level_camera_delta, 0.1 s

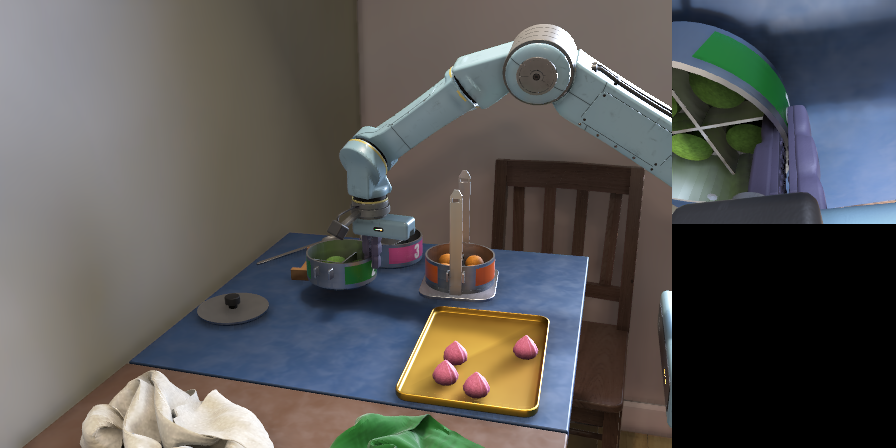R 44 488 1246, 0 100 0, 89 0 -46, 3. Camera 566, -1 32 95, 100 4 0

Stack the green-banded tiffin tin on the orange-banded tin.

R524467521500495500497
